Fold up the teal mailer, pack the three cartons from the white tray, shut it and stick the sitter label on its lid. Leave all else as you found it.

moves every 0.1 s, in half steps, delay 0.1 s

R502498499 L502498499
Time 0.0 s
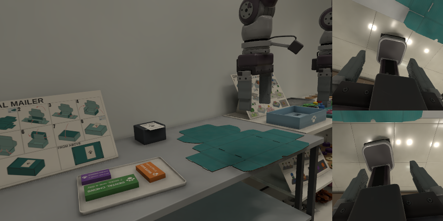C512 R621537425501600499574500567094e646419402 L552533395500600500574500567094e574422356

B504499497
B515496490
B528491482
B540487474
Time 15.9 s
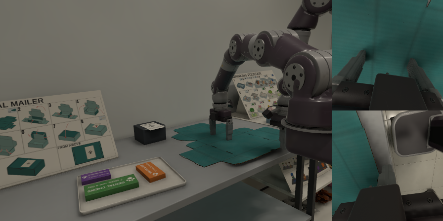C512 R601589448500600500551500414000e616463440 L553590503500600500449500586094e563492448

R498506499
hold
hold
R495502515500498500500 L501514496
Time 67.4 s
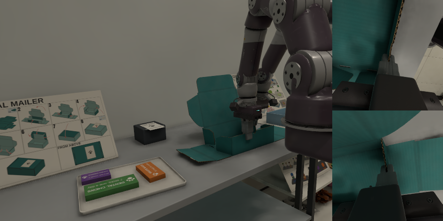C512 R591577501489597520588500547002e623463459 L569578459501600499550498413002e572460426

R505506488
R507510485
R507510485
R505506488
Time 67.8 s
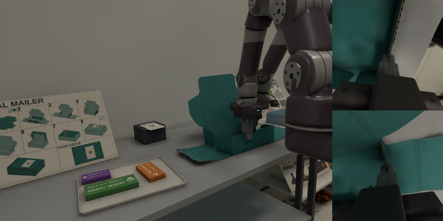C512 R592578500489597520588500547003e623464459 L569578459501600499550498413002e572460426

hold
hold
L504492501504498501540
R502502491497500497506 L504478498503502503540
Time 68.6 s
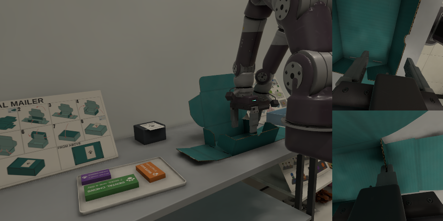C512 R592578499490598519588500547002e623464459 L561566460500600500548500413080e568453419

L400490507
L404498505
L439498503
L479498500
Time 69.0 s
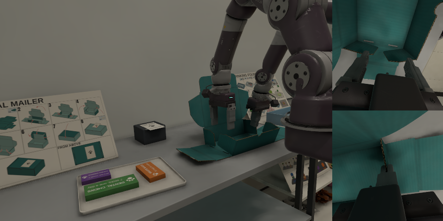C512 R592578499490598519588500547002e623463459 L543565462501600500549499413080e559455419

hold
hold
L498500493503500503500
L495504490507502504500
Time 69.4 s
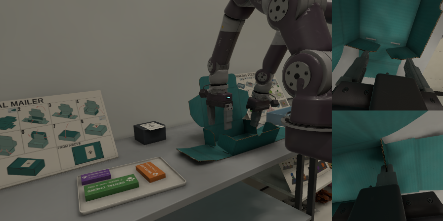C512 R592578499490598519588500547002e623464459 L543565461500600500549500413080e559455419

L495512493509502505500
L497520500507500504500
L494522513502500501500
L489518522494500498500
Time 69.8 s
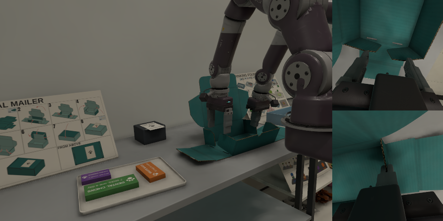C512 R592578499490598519588500547002e623464459 L542569462497600505548505412080e558456420

L493518518491500495500
L499518507491500495500
L501516498
L504514495498500499500
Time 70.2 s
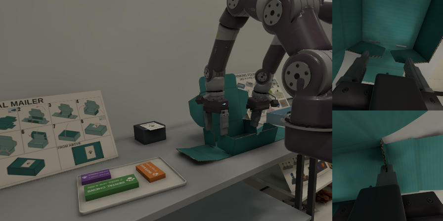C512 R592578499490598519588500547002e623463459 L540571465500600498548498412079e556460424

L502514494500500500503
L502514494500498500503
hold
hold
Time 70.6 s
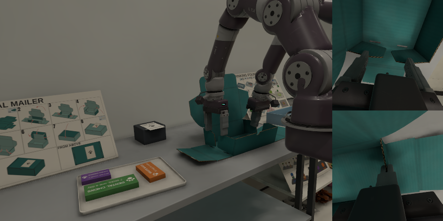C512 R592578499490598519588500547002e623464459 L540572465500600498548498412081e556461425

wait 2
R501478498500500500516
R507452501
R538442511494500498500
R574454521488500492500
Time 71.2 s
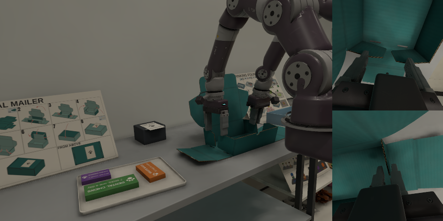C512 R593573499490598519588500547018e625460457 L540572465500600499548499412081e556461425

R597472531484498491500
R606490536482498490500
R602516540485500490500
R594538546489500491500
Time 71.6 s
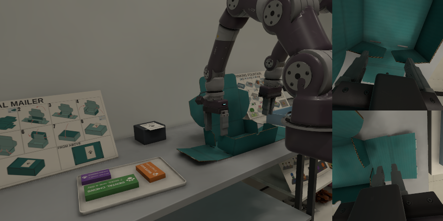C512 R612567505495600508588501548018e635456461 L540572465500600499548499412081e556461425

R591552551491500492500
R581552550494500495500
R551534530498500496500
hold
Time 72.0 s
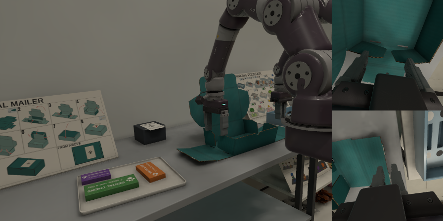C512 R632578516499600500588501548018e643465475 L540572465500600499548499412081e556460424

hold
hold
hold
hold
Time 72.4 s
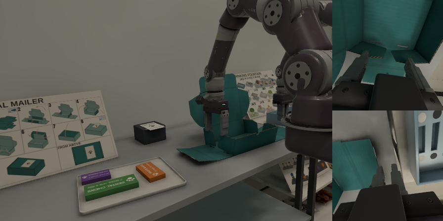C512 R633579516500600501588500548018e643465475 L540572465500600499548499412081e556460424

R499500502
hold
hold
R498498499
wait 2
R497524495500500500482
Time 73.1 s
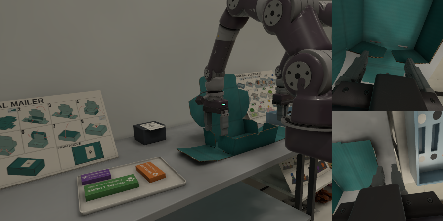C512 R633579517500600501588500548018e643466475 L540572465500600499548499412081e556460424

R495550493
R494554495
R494544495500500500500
R489524491
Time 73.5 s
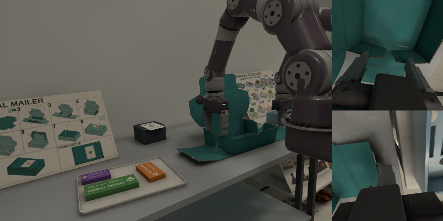C512 R632589516500600500588500548000e641473480 L540572465500600499548499412081e556460424

R485502490
R487480491498500506500
R490462494494500513500
R487446491490500521500
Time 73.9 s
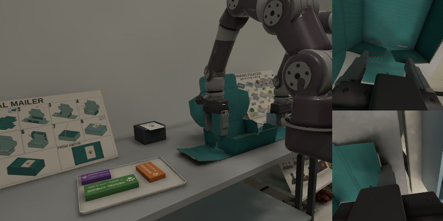C512 R630589514498600499588502548000e640472479 L540572465500600499548499412081e556460424

R480436486488500526500
R472434481487500528500
R469440481487500528500
R478462486490500518500
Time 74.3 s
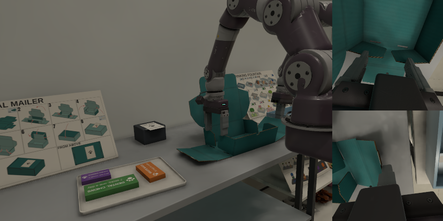C512 R625575512478597491585524547000e646464474 L540572465500600499548499412081e556461425

hold
hold
hold
hold
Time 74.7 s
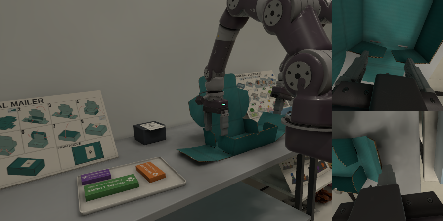C512 R623572511473595488584530546000e647463474 L540572465500600499548499412081e556461424

hold
R500498497
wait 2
R480478486499500504500
R461458475497500510500
R448452466498500509500
R440456462
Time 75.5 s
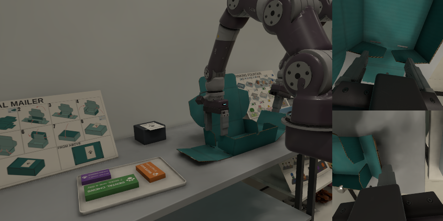C512 R619567508470594487583533545000e646460471 L540572465500600499548499412081e556460424

R434462460502500501500
R437470462
R460484476500500503500
R487494491
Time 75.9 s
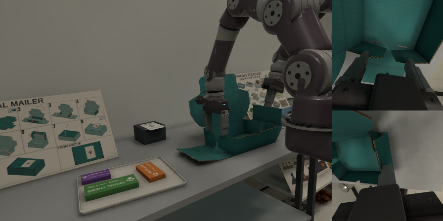C512 R605559500468594488582533546000e640454462 L540572465500600499548499412081e556461425

hold
hold
hold
R491510492500502500540
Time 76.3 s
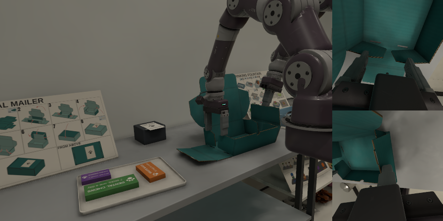C512 R604558500468594488582534546000e641454462 L540572465500600499548499412081e556461425

R482520484500502500540
R468522478499500502540
R460520473499500504516
R461524478
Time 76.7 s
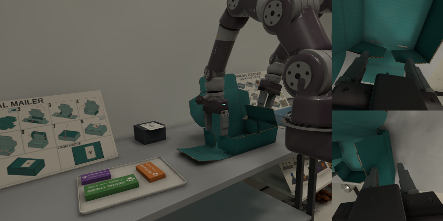C512 R599562497467593487582535545050e637456462 L540572465500600499548499412081e556461425

R472528481499500504500
R485518490
R495506496
hold
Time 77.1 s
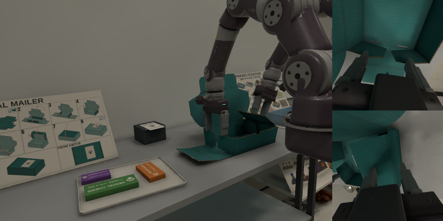C512 R594567494464593487581538544050e634459463 L540572465500600499548499412081e556461425

hold
R501500498 L502514494498500499482
L502516494
hold
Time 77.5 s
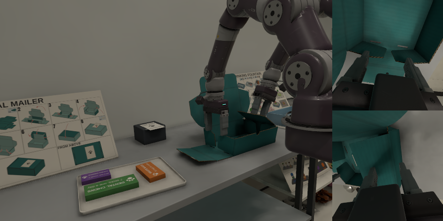C512 R594567494464592487581538544050e635459463 L540572465500600498548498412062e556461425

hold
hold
R500522494
R498540490501498498500
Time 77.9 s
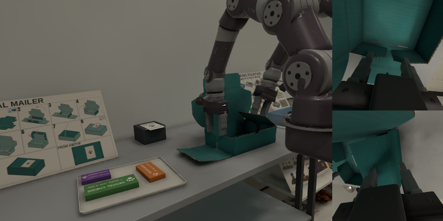C512 R594567494464592487581538544050e635459463 L540572465500600499548499412063e556461425

R494542492503498497500
R490536494508500494500 L501510496
R490534497517502486500
R493534499524504481500
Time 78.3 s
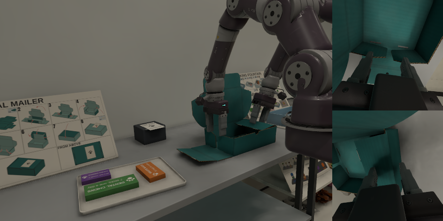C512 R592576493468594491582533546050e631463465 L540572465500600499548499412062e556461425

R494526500526504482500
R497516503523502485500
R500512506522502487500
R502512510523502485500 L501508498498500499500
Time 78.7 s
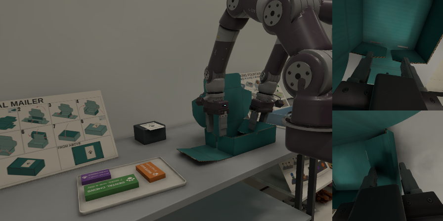C512 R592580493480598508586514548050e625463462 L540573465500600499548499412063e556461425

R497516510525502498500e459494515 Le500506503
R488520511528502519500e477512512
R493518515529502527500e492524512
R497514519529504527500e494530513
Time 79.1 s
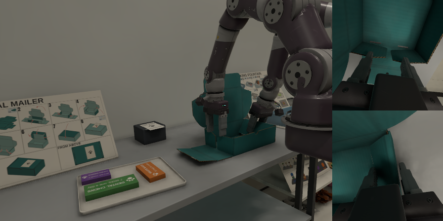C512 R590584495476593527587509549050e618463464 L540573465500600499548499412063e556461425

R500508516521504518500e495522512
R500502506509502508500e498512506
hold
R502500501
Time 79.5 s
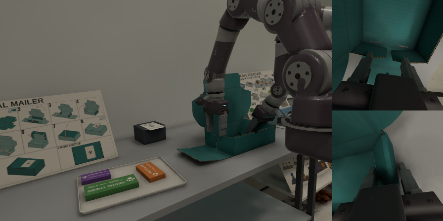C512 R590585497466586538587512548050e617467466 L540573465500600499548499412063e556461424

R502500501500500500460
R503502503502500501460
R508502506504500501467
R510504506509500492500 L501508496
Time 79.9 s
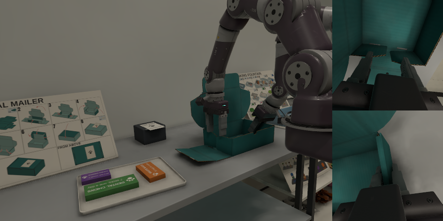C512 R590585498465585539587513548020e617467466 L540573465500600499548499412063e556461424

R510506506517500483500
R509506505514502483500
R506508502508502488500
R504508501502500494500
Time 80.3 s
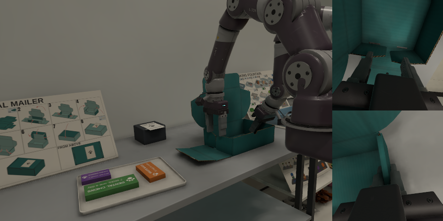C512 R591585499473585546587501549015e615467464 L540573465500600499548499412063e556462424

hold
hold
hold
hold
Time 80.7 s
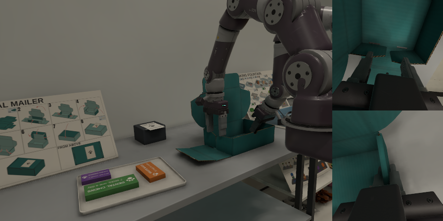C512 R592585499474585546587500549013e614467464 L540573465500600499548499412063e556462424

R496514502500500500497
R490520505
R490526505
R492530506498500499508
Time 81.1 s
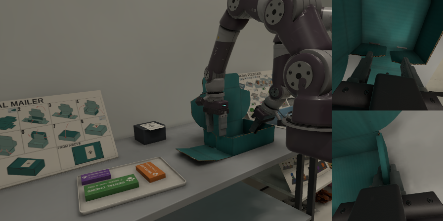C512 R591586499473584547587500550014e614468464 L540573465500600499548499412063e556462425

R496532502
R496526502502500501500
R496524505
hold
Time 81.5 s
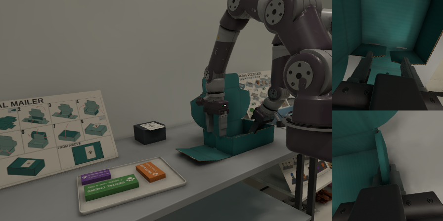C512 R591587499474586545587500550014e613470465 L540573465500600499548499412063e556462425

R496524505503500503500
hold
hold
hold
hold
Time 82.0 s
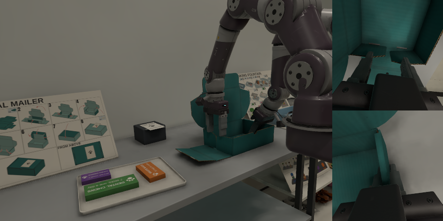C512 R591588499474586545587500550014e613470465 L540573465500600499548499412063e556462425

R496526505
hold
hold
hold
R495520506 L482474490500472500460
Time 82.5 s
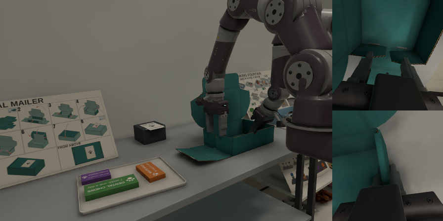C512 R591588499475586544587500550014e613470465 L540573465500600499548499412063e556462425

R496514505 L460444482502442501460
R493512505 L444448473502422501460
L435474463500412500467
L425494455500406500500
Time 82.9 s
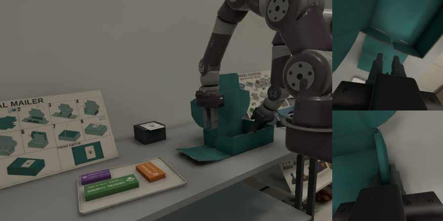C512 R591588499475586544587500550014e613470465 L533565461500600500576500435023e554457418

R496512505 L420506452500404500500
L419518450497406500500
L419530450497406500500
L425552452499412502500
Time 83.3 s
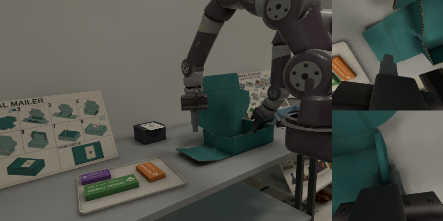C512 R591588499475586544587500550014e613470465 L514566450501600500600499509000e542459413

L434566460499426502500
L460546476500456503500
L487516491500484503500
hold
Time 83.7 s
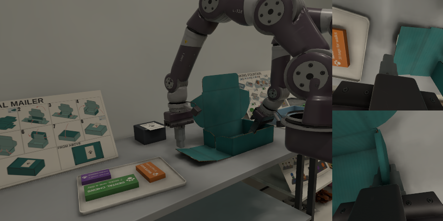C512 R591588499474586544587500550014e614470465 L503577443501600500587499550000e534465413

hold
L500500500
hold
hold
L500502503
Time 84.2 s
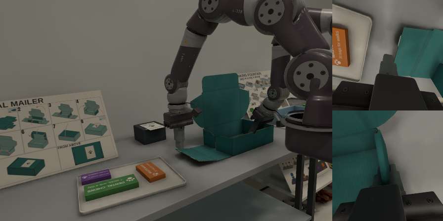C512 R591588499474586544587500550014e613470465 L503577443500600500586500551000e534465413

hold
hold
hold
L503524497500498500500
L505550494
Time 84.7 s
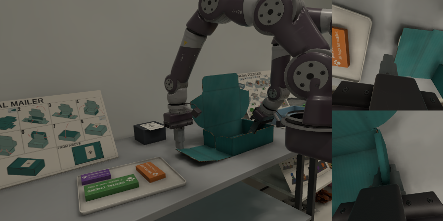C512 R591588499474586544587500550014e613470465 L503577443500600500586500551000e534465413

L505556497
L507546501
L513526506
L515504510
